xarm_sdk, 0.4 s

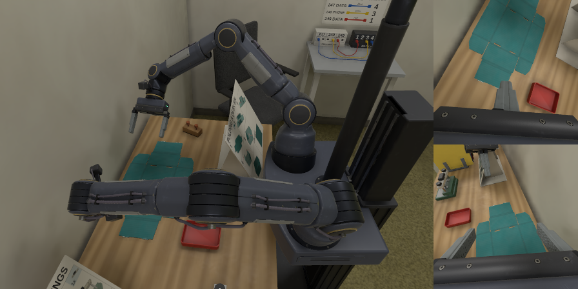R 600 -193 242, 19 77 -61, 96 -28 -5, 110. L 616 96 192, -11 -51 -85, -96 -17 23, 0. Base. Camera 349 606 904, 0 -74 -67, -100 1 0
right.set_servo_cartesian([599.8, -193.3, 241.9, -175.2, -52.6, 70.2])
right.set_gripper_position(850)
left.set_servo_cartesian([616.2, 96.5, 192.5, 165.1, -27.9, -72.9])
left.set_gripper_position(0)
base.move(0.0, 0.0, 0.0)

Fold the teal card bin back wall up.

right.set_servo_cartesian([611.4, -207.0, 168.9, -175.1, -49.7, 71.1])
left.set_servo_cartesian([613.5, -0.1, 142.4, 172.9, -18.6, -85.4])
left.set_gripper_position(1)
